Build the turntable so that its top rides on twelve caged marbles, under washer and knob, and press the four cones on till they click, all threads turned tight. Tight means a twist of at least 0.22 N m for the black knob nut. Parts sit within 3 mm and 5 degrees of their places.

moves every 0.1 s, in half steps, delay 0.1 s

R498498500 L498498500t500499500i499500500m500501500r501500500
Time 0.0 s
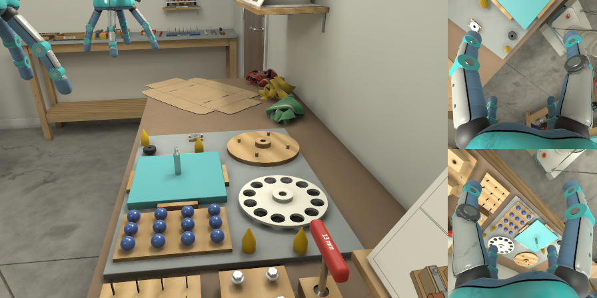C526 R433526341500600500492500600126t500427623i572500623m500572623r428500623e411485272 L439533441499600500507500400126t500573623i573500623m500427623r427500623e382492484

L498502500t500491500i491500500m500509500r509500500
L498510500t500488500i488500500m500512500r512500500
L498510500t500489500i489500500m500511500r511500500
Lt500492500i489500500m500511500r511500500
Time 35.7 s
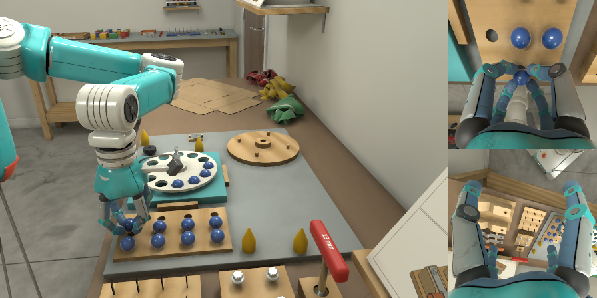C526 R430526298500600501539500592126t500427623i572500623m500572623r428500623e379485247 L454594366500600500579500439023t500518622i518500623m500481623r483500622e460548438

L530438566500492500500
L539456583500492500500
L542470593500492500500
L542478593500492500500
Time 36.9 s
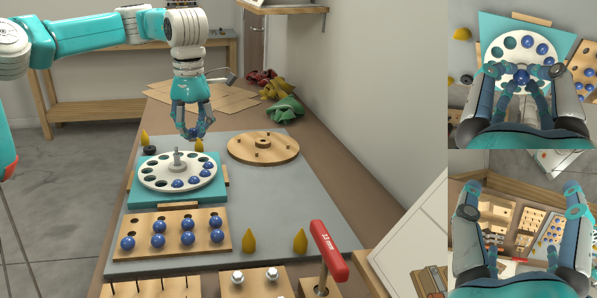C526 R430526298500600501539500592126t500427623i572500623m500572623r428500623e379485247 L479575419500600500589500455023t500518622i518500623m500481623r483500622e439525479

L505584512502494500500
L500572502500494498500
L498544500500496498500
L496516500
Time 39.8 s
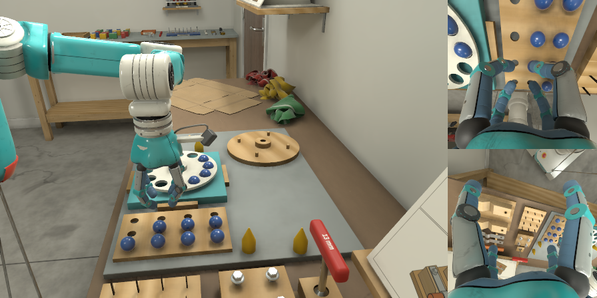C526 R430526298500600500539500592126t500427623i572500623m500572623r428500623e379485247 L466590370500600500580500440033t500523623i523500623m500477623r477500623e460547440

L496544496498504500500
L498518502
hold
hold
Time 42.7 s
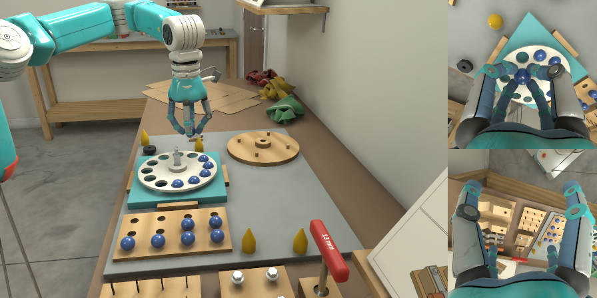C526 R429526298500600501539500592126t500427623i572500623m500572623r428500623e379485247 L475582430500600500600500502021t500518623i518500623m500483623r482500623e430520486

L498544500500488498500
L496518500500494498500
hold
hold
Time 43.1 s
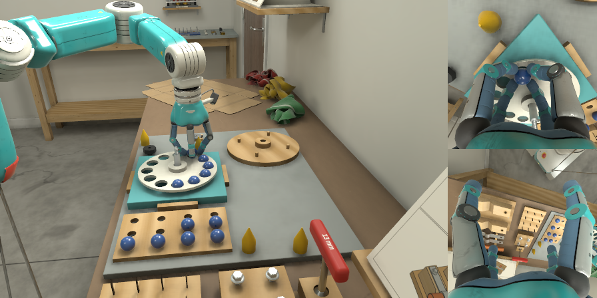C526 R430526298500600500539500592126t500427623i572500623m500572623r428500623e379485247 L475593430500600500599500511021t500518623i518500623m500483623r482500623e431525486

hold
Lt500498499i498500499m500503499r502500499
Lt500501500i499500500m500501500r501500500
Lt500502500i502500500m500498500r498500500
Lt500503500i503500500m500497500r497500500
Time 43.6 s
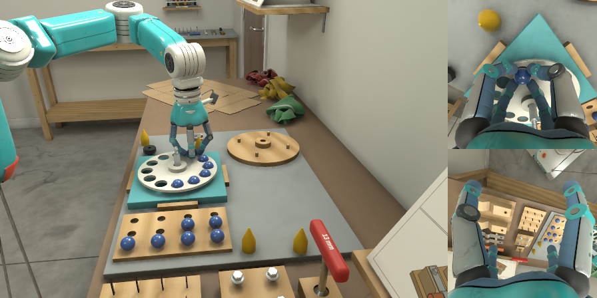C526 R430526298500600501539500592126t500427623i572500623m500572623r428500623e379485247 L475593430500600500599500511023t500519623i518500623m500482623r482500623e431525486

Lt500503500i504500500m500496500r496500500
Lt500504500m500496500
hold
hold
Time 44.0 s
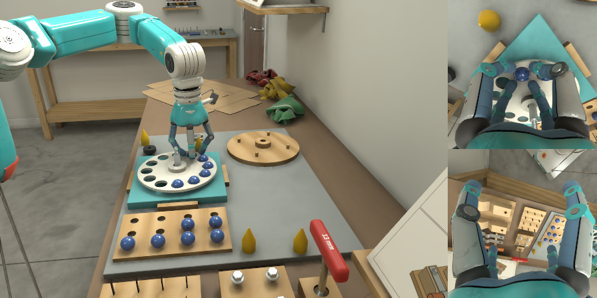C526 R430526298500600501539500592126t500427623i572500623m500572623r428500623e379485247 L475593430500600500599500511030t500522623i522500623m500479623r478500623e431525486

L500482500500504500500
L500456500500510500500
L498430498500516500500
L497412492500520500500i501500500
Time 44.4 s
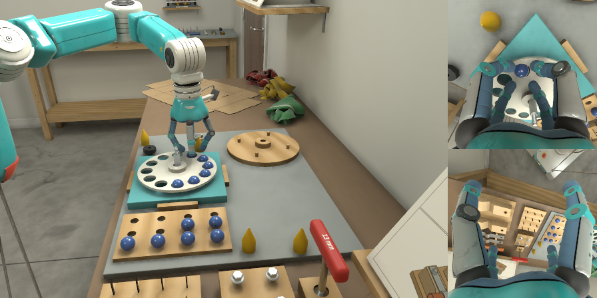C526 R430526298500600500539500592126t500427623i572500623m500572623r428500623e379485247 L475587430500600500600500506033t500524623i522500623m500477623r478500623e431522486

L500422468498522500500r499500500
L502456432498524502500
L504488406500526502500
L507506398502526500500
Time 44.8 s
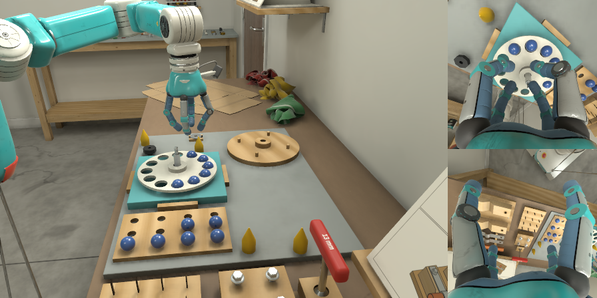C526 R429526298500600500539500592126t500427623i572500623m500572623r428500623e379485247 L476574422500600499600500491033t500524623i523500623m500477623r477500623e435523483

L504514400500526500500t500499500
L502516400500526500500
L502516400500526500500
L505516398500526500500
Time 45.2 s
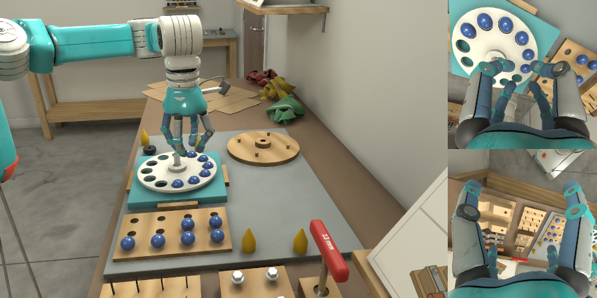C526 R430526298500600500539500592126t500427623i572500623m500572623r428500623e379485247 L477577400500600500596500472032t500523623i523500623m500477623r477500623e450534467

L504518400498526500500
L502522402498526498500
L501538416500524498500
L502560440500522500500
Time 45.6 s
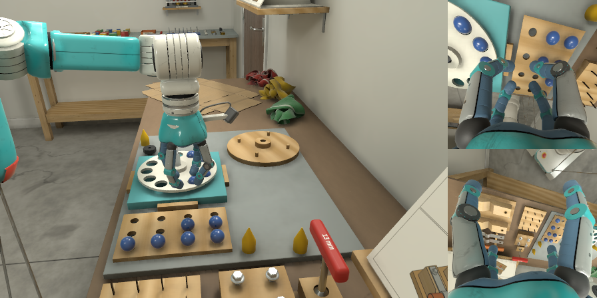C526 R430526298500600500539500592126t500427623i572500623m500572623r428500623e379485247 L478581378500600500588500453032t500523623i523500623m500477623r477500623e459540447

L502570468500520500500
L499562490498518498500
L498542500498514498500
hold
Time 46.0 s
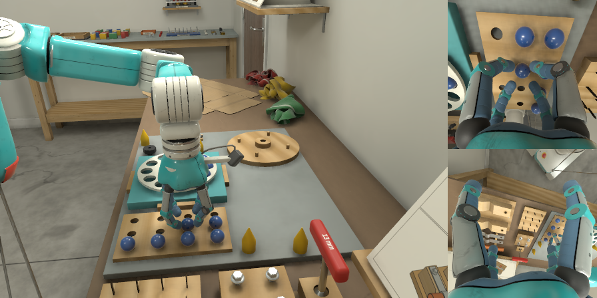C526 R430526298500600500539500592126t500427623i572500623m500572623r428500623e379485247 L478595369500600500580500440032t500523623i523500623m500477623r477500623e460547439

hold
L498496500
hold
Lt500494500i495500500m500505500r505500500
hold
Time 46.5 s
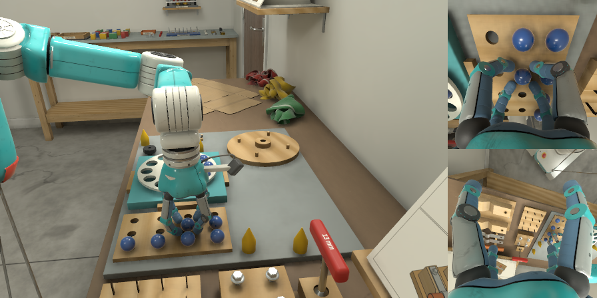C526 R430526298500600501539500592126t500427623i572500623m500572623r428500623e379485247 L478598369500600500578500438032t500523623i523500623m500478623r477500623e460549439

Lt500495500i495500500m500505500r505500500
Lt500498499i498500499m500502499r501500499
Lt500496498i496500498m500504498r504500498
hold
L500482500500502500500i496500499m500505498r504500499
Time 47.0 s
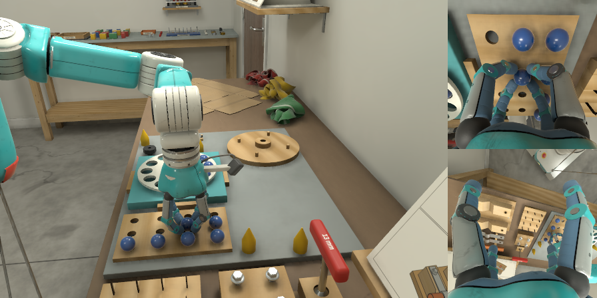C526 R430526298500600501539500592126t500427623i572500623m500572623r428500623e379485247 L478598369500600500578500438022t500517623i518500622m500482623r482500622e460549439

L500454500500504500500t500496499
L495430514500506500500
L490420535500506500500
L486430561500506500500
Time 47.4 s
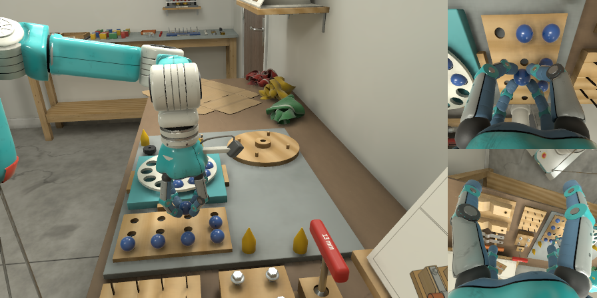C526 R430526298500600501539500592126t500427623i572500623m500572623r428500623e379485247 L478585372500600500576500435022t500517623i518500623m500482623r482500623e460542442

L482450587500508500500
L479468601500510502500
L477476605500510502500
L477478603500508500500
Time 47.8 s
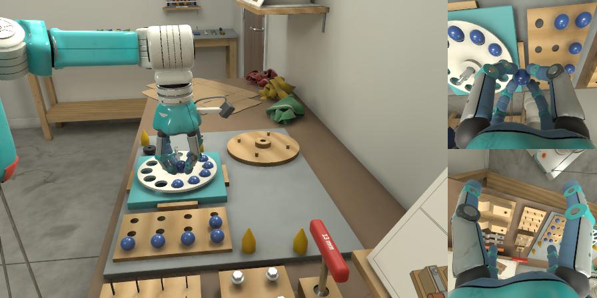C526 R430526298500600501539500592126t500427623i572500623m500572623r428500623e379485247 L474577393500600499571500430021t500517623i518500623m500482623r482500623e453535462

L479478603500508500500
L479476603500510500500
L479476605502510500500
L479486603502508500500
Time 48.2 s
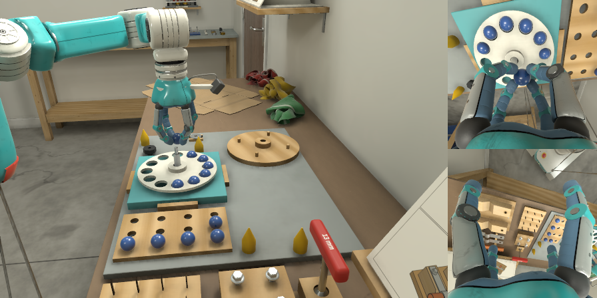C526 R430526298500600501539500592126t500427623i572500623m500572623r428500623e379485247 L470573416500600500566500425021t500517623i518500623m500482623r482500623e438524481

L480506597500508500500
L485536575500508500500
L492572538500508500500
L497586510500508500500
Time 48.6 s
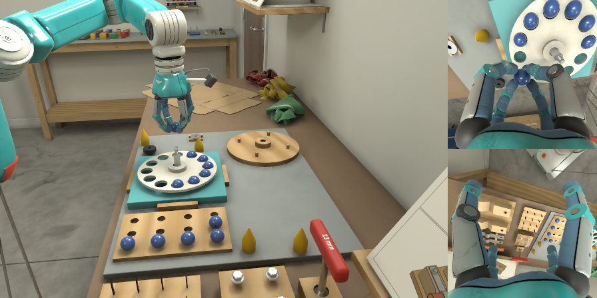C526 R429526298500600501539500592126t500427623i572500623m500572623r428500623e379485247 L466581431500600500562500422021t500517623i518500623m500482623r482500623e425514488

L500574500500506500500
L500548500502504500500
L498518502
hold
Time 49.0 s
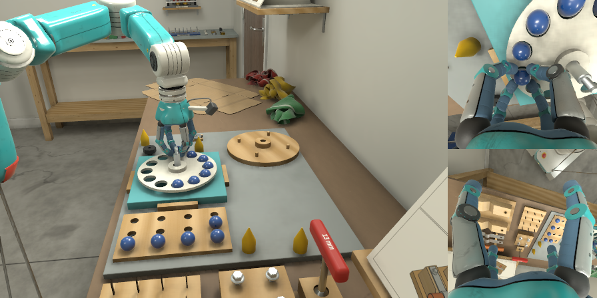C526 R430526298500600500539500592126t500427623i572500623m500572623r428500623e379485247 L467593431499600500559500419021t500517623i518500623m500482623r482500623e427520488

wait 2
Lt500498499i498500499m500502499r502500499
Lt500499500i499500500m500501500r501500500
Lt500502500i502500500m500498500r498500500
Lt500503500i503500500m500497500r497500500
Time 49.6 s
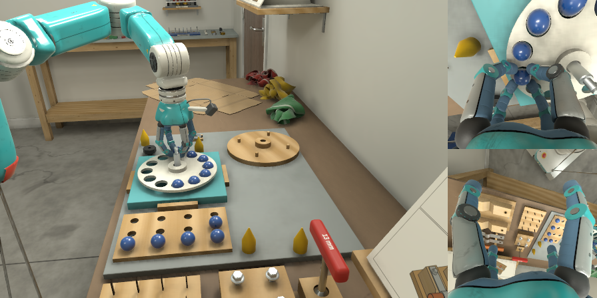C526 R430526298500600501539500592126t500427623i572500623m500572623r428500623e379485247 L467593431500600500559500419023t500518624i518500623m500481623r481500623e427520488

Lt500504500i504500500m500496500r496500500
Lt500504500
Lm500499500r499500500
hold
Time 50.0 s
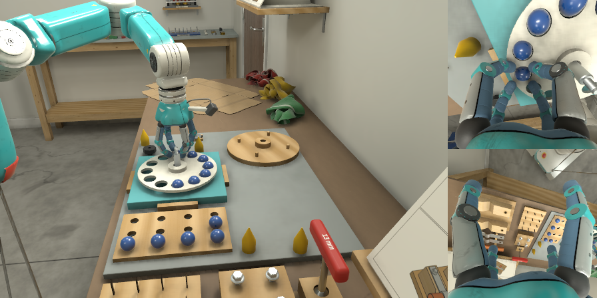C526 R430526298500600501539500592126t500427623i572500623m500572623r428500623e379485247 L467593431500600500559500419031t500522624i522500623m500477623r478500623e427520488

Lt500501500
Lt500501500
L500482500
L500454500498496500500r499500500
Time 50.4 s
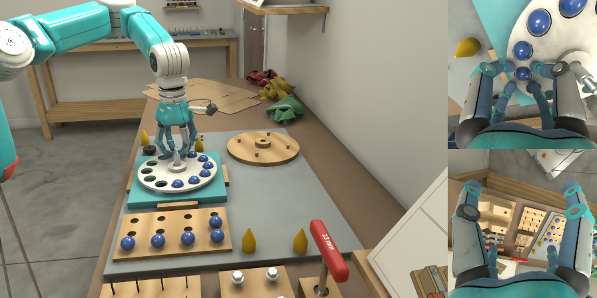C526 R430526298500600501539500592126t500427623i572500623m500572623r428500623e379485247 L467592431500600500559500419032t500523624i522500623m500478623r478500623e427520488

L500426496498494500500i501500500m500499500
L501408488500494500500
L510422465500492500500e525502486
L526458432500492500500e569550462
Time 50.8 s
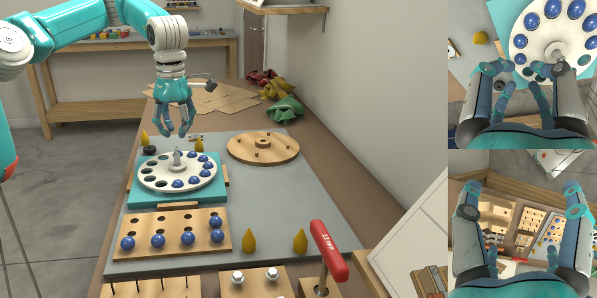C526 R429526298500600500539500592126t500427623i572500623m500572623r428500623e379485247 L467577429500600500563500422033t500523624i523500623m500477623r477500623e425514488

L538494408500492500500
L540510400500490500500
L538514402500490500500
L536514402500492500500
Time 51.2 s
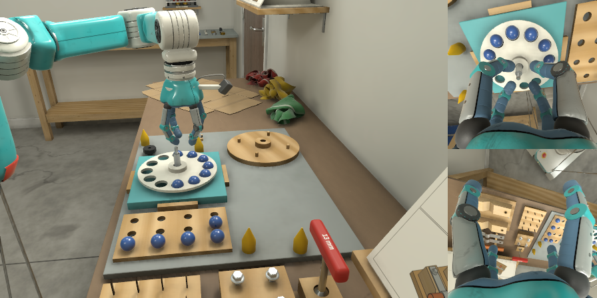C526 R430526298500600500539500592126t500427623i572500623m500572623r428500623e379485247 L475575409500600500568500427033t500523624i523500623m500477623r477500623e442528477

L538516402500490500500
L540516402500490500500
L538516404500492498500
L536520402498492498500
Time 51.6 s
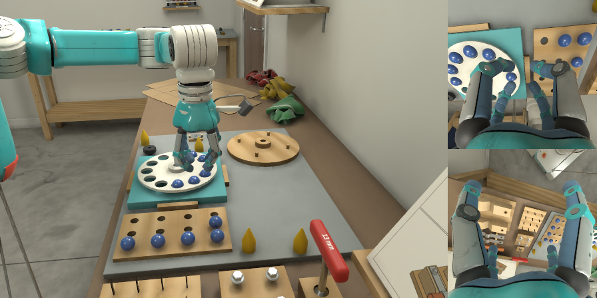C526 R430526298500600500539500592126t500427623i572500623m500572623r428500623e379485247 L484579388499600500573501431033t500523624i523500623m500477623r477500623e456537457

L531536416498492498500
L524560439500492500500
L514570463500492500500
L505564486500494498500
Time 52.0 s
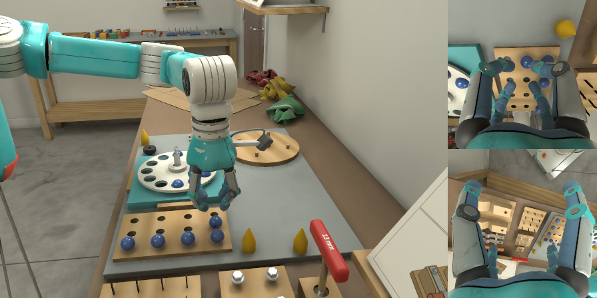C526 R430526298500600501539500592126t500427623i572500623m500572623r428500623e379485247 L491590371499600500577501436033t500523624i523500623m500477623r477500623e461542438

L498542500498496498500
L498518502
hold
hold
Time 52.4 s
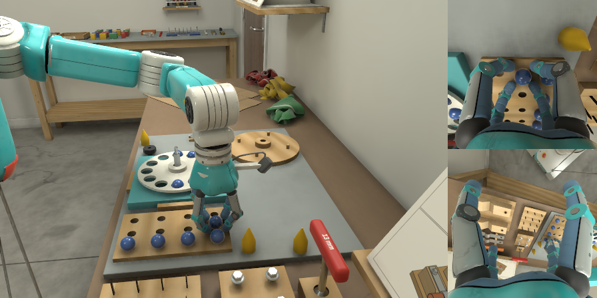C526 R430526298500600501539500592126t500427623i572500623m500572623r428500623e379485247 L491598370500600500579500438033t500523624i523500623m500477623r477500623e460547437

hold
L498496502t500494500i495500500m500505500r504500500
hold
Lt500494500i495500500m500505500r504500500
Lt500499500i498500500m500502500
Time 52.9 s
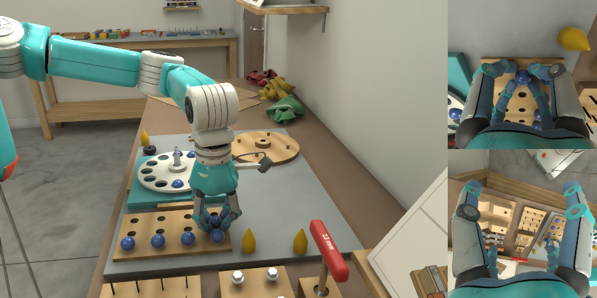C526 R430526298500600501539500592126t500427623i572500623m500572623r428500623e379485247 L491598370500600499578500438024t500518624i520500623m500480623r480500623e460547437

Lt500496498i495500498m500505498r505500498
hold
L498482502t500495498i495500498m500506498
L498454502500496500500
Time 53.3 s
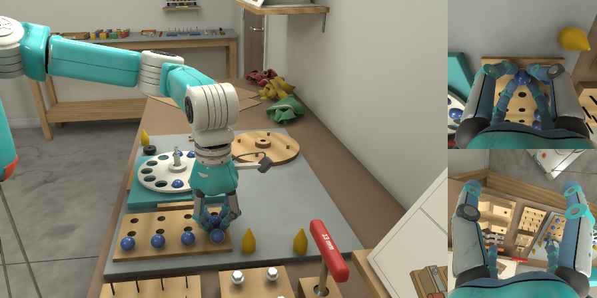C526 R430526298500600501539500592126t500427623i572500623m500572623r428500623e379485247 L491598371500600500578500438022t500517623i517500623m500482623r482500622e460547437

L487432517500494500500m500505498
L471430548500494500500r504500499
L457440573500492500500
L450456585500492500500
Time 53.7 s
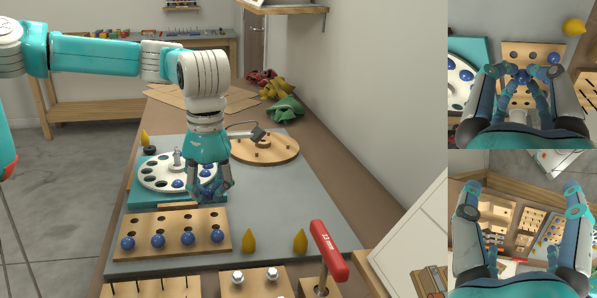C526 R430526298500600501539500592126t500427623i572500623m500572623r428500623e379485247 L487585377500600499581500441021t500517623i517500623m500482623r482500623e460542442

L446464591500492500500
L446470591500492500500
L446470593502492502500
L446470593502492502500
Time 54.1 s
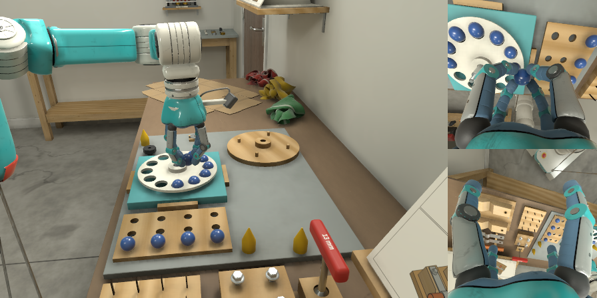C526 R430526298500600501539500592126t500427623i572500623m500572623r428500623e379485247 L476578397501600499585499447021t500517623i517500623m500482623r482500623e453536462

L446470593500490500500
L446470593500490500500
L446482589500492500500
L451506583500492500500
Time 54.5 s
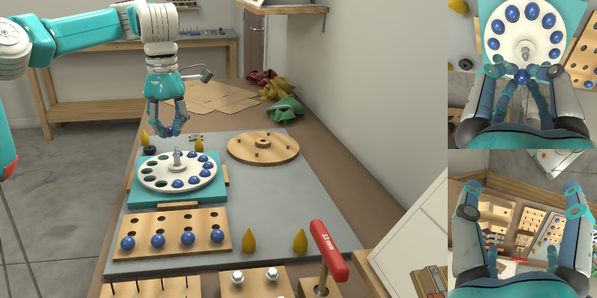C526 R430526298500600501539500592126t500427623i572500623m500572623r428500623e379485247 L464572417501600500588499453021t500517623i517500623m500482623r482500623e437523481

L464540562500492502500
L484576531500492502500
L497590508502494500500
L502576500502494500500
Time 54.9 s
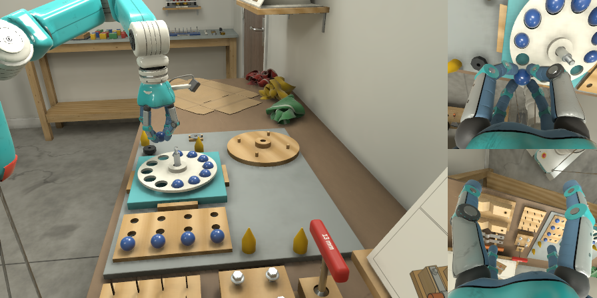C526 R429526298500600501539500592126t500427623i572500623m500572623r428500623e379485247 L458584428500600500591500458021t500517623i517500623m500482623r482500623e423511489

L500546500
L498518500
hold
hold
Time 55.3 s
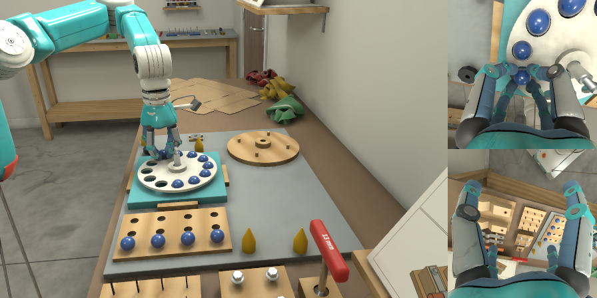C526 R430526298500600501539500592126t500427623i572500623m500572623r428500623e379485247 L458593427500600500592500460021t500517623i517500623m500482623r482500623e426519489

hold
hold
Lt500497499i497500499m500504498
Lt500499500i499500500m500501500r501500500
Lt500501500i501500500m500499500r499500500
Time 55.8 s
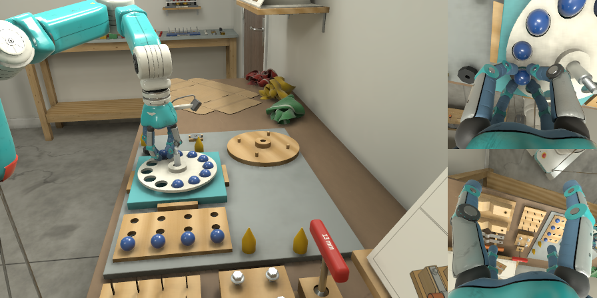C526 R430526298500600501539500592126t500427623i572500623m500572623r428500623e379485247 L458593427500600500592500460022t500517624i517500623m500482623r482500623e426519489

Lt500502500i502500500m500498500r498500500
Lt500503500i503500500m500497500r496500500
Lt500504500i504500500m500496500r496500500
Lt500504500m500497500r498500500
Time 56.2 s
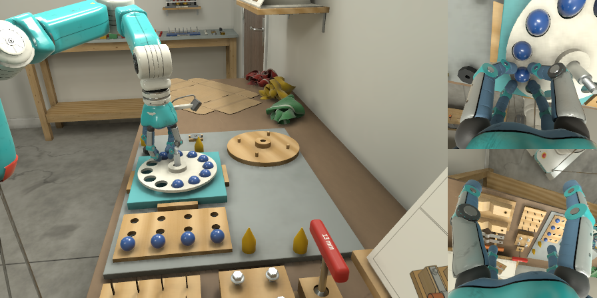C526 R430526298500600501539500592126t500427623i572500623m500572623r428500623e379485247 L458592427500600500592500460027t500520624i520500623m500479623r479500623e426519489

Li503500500r499500500
hold
hold
L498492502
L498468500500502500500
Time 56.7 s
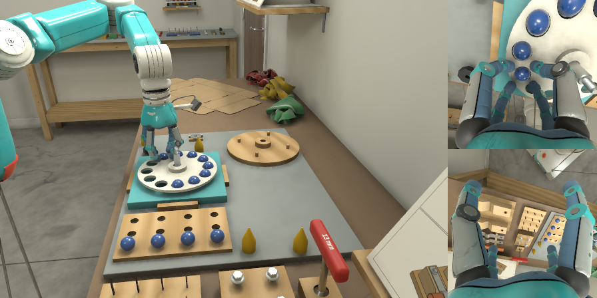C526 R430526298500600501539500592126t500427623i572500623m500572623r428500623e379485247 L458592428500600500592500460032t500523624i523500623m500477623r477500623e426519489

L498440498498504500500
L497420484498506500500
L496418464500506500500
L496450432500508500500
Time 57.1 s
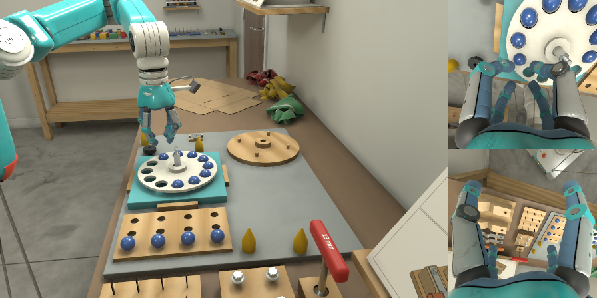C526 R429526298500600500539500592126t500427623i572500623m500572623r428500623e379485247 L458579425500600500590500457033t500523624i523500623m500477623r477500623e424513489

L494486405500508500500e589586450
L495508391500508500500e601588420
L495514391500508500500
L493514391500508500500
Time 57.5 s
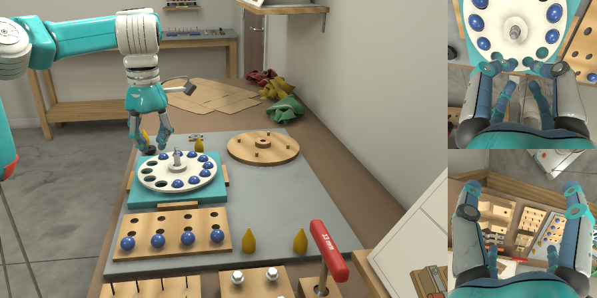C526 R430526298500600500539500592126t500427623i572500623m500572623r428500623e379485247 L457577405500600500587500451033t500523624i523500623m500477623r477500623e440528478

L491514391500510500500
L493514391500510500500e559526394
L493516389500508500500e549512393
L493516393498508500500e537514396
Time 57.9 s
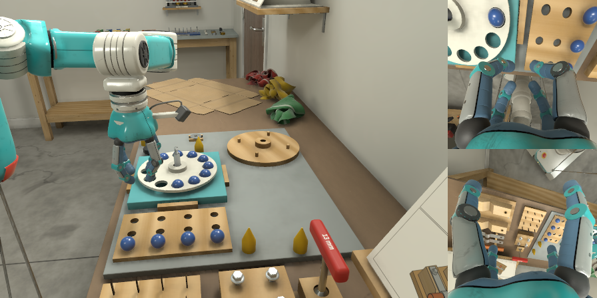C526 R430526298500600500539500592126t500427623i572500623m500572623r428500623e379485247 L456581378500600501583501445033t500523624i523500623m500477623r477500623e459539449

L493520397498508500500
L494540411500508500500
L495558430500508498500
L496566462498506498500
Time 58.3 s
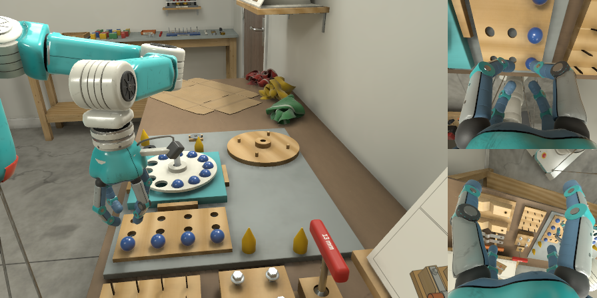C526 R430526298500600501539500592126t500427623i572500623m500572623r428500623e379485247 L455588360500600501580501440033t500523624i523500623m500477623r477500623e462543433

L499556490498504500500
L500530502
L498508502
hold
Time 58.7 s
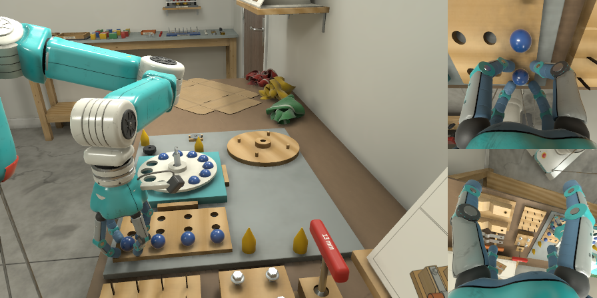C526 R430526298500600500539500592126t500427623i572500623m500572623r428500623e379485247 L455598357500600500579500438033t500523624i523500623m500477623r477500623e461549429

hold
Lt500495499i496500500m500504500r504500500
Lt500494499i495500500m500505500r505500500
Lt500494500m500505500r505500500
Lt500500499i499500499m500502499r501500499
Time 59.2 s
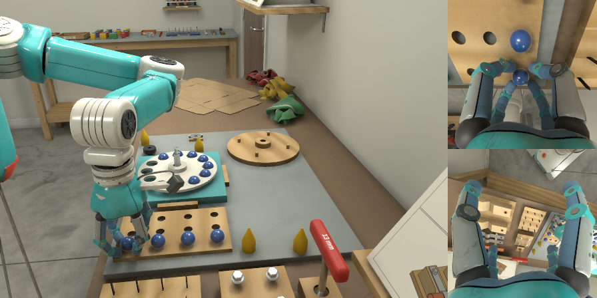C526 R430526298500600501539500592126t500427623i572500623m500572623r428500623e379485247 L455598357500600500579500438025t500518623i520500623m500480623r481500623e461549429

Lt500499499i496500498m500505498r504500498
hold
L498494500t500497499i495500498m500505498r504500498
L498468502500494500500r504500499
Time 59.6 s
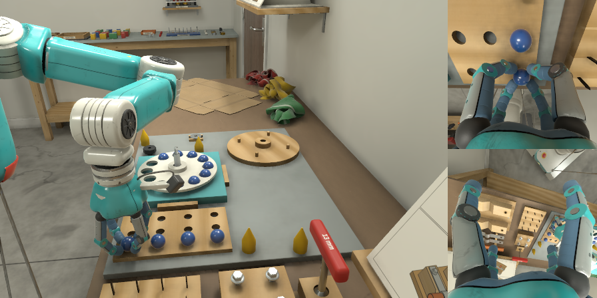C526 R430526298500600501539500592126t500427623i572500623m500572623r428500623e379485247 L455598357500600500579500438023t500518622i519500622m500481623r483500622e461549429

L497442508500484500500
L497434540500478500500i496500499
L497442576500476500500
L496460598500474500500
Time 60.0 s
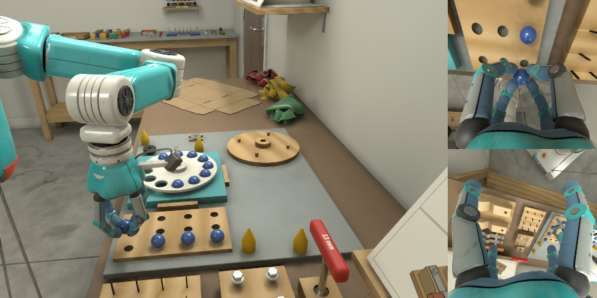C526 R430526298500600501539499592126t500427623i572500623m500572623r428500623e379485247 L455588360500600500585500447022t500517622i519500622m500482623r483500622e462544432

L495474606500472500500
L495482608500470500500
L495482610500470500500
L495482610500470500500
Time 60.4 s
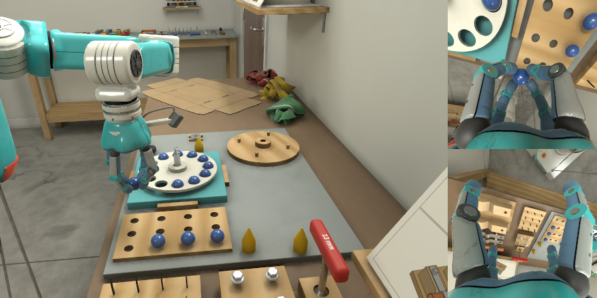C526 R430526298500600501539500592126t500427623i572500623m500572623r428500623e379485247 L454582386500600499595500468022t500517622i519500623m500482623r483500622e453537461

L495484608500470500500
L495486610502470500500
L495492606502472500500
L496520588500474500500
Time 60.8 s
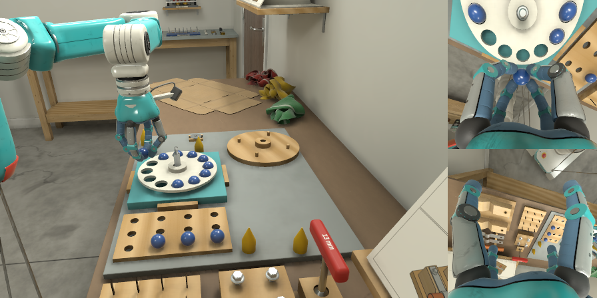C526 R430526298500600501539500592126t500427623i572500623m500572623r428500623e379485247 L453579406500600500599500488022t500517622i519500623m500482623r483500622e441527478

L498550566500476500500
L500562538502478500500
L499556512500480500500
L500534500500488500500
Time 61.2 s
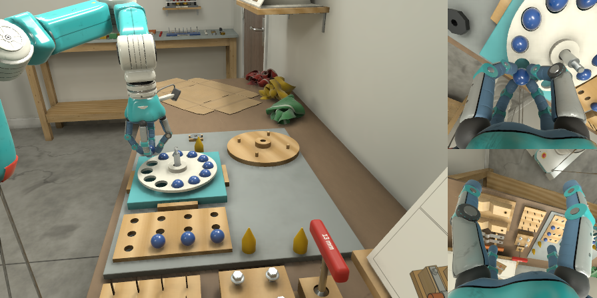C526 R429526298500600501539500592126t500427623i572500623m500572623r428500623e379485247 L453588421500600500600500506022t500517622i519500623m500482623r483500622e428519487

hold
hold
hold
Lt500499500m500503499r503500499
